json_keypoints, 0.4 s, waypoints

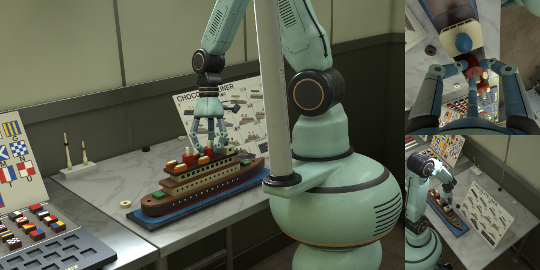R 256 146 971, -17 20 -96, -67 70 26, 27, tips 0 -18 146, 19 12 146, -21 13 146. Base. Camera -777 988 1430, 75 -59 -30, -63 -77 -6
{"arm": {"points": [276.7, 122.7, 1086.6, 271.7, 129.8, 964.6, 240.1, 162.9, 977.0], "thumb": [0.0, -18.3, 146.0], "index": [19.3, 11.6, 146.1], "middle": [-20.9, 12.5, 146.1]}, "base": [0.0, 0.0, 0.000]}

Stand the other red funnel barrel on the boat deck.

{"arm": {"points": [276.6, 122.7, 1086.1, 278.6, 122.6, 961.3, 233.0, 170.2, 979.3], "thumb": [0.0, -31.4, 146.0], "index": [28.0, 16.2, 146.1], "middle": [-29.6, 17.1, 146.0]}, "base": [0.0, -0.3, 0.000]}
